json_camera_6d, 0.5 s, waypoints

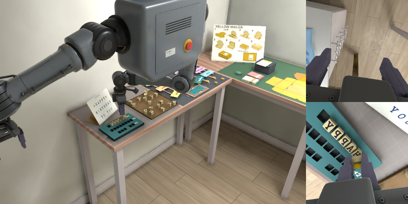R -178 54 1630, 1 85 53, -26 -51 82, 18. L -586 199 1178, 0 85 53, 71 -37 60, 94. Base. Camera 977, 0 -85 -53
{"right": {"position": [-0.178, 0.054, 1.630], "rotation": [-0.964, 0.146, -0.221, -0.265, -0.510, 0.819], "gripper": 0.018}, "left": {"position": [-0.586, 0.199, 1.178], "rotation": [-0.707, -0.374, 0.601, 0.708, -0.372, 0.600], "gripper": 0.094}, "base": [0.000, 0.000, 0.000]}

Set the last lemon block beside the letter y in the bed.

{"right": {"position": [-0.247, 0.099, 1.575], "rotation": [-0.727, 0.362, -0.583, -0.686, -0.383, 0.618], "gripper": 0.000}, "left": {"position": [-0.586, 0.199, 1.178], "rotation": [-0.707, -0.373, 0.601, 0.708, -0.373, 0.600], "gripper": 0.094}, "base": [0.000, 0.000, 0.000]}
